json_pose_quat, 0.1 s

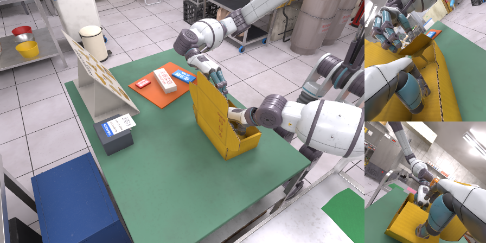R 593 -150 135, 5 54 -84, 7 84 54, 85, tips 21 5 153, 30 110 154, 6 110 154. L 616 -37 18, 19 -6 -98, -24 96 -11, 0, tips 30 -54 100, 29 -45 146, 8 -55 93. Base. Camera 1068 398 731, -35 -60 -72, -86 52 -1
{"right": {"position": [0.593, -0.150, 0.135], "rotation": [0.015, 0.039, 0.959, 0.281], "gripper": 0.085, "thumb": [0.021, 0.005, 0.153], "index": [0.030, 0.110, 0.154], "middle": [0.006, 0.110, 0.154]}, "left": {"position": [0.616, -0.037, 0.018], "rotation": [0.092, -0.125, 0.987, -0.043], "gripper": 0.000, "thumb": [0.030, -0.054, 0.100], "index": [0.029, -0.045, 0.146], "middle": [0.008, -0.055, 0.093]}, "base": [0.000, 0.000, 0.000]}

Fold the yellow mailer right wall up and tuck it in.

{"right": {"position": [0.596, -0.135, 0.141], "rotation": [0.016, 0.039, 0.932, 0.361], "gripper": 0.082, "thumb": [0.021, 0.007, 0.153]}, "left": {"position": [0.616, -0.034, 0.000], "rotation": [0.093, -0.126, 0.987, -0.043], "thumb": [0.030, -0.055, 0.100], "index": [0.025, -0.059, 0.153], "middle": [0.008, -0.054, 0.094]}}
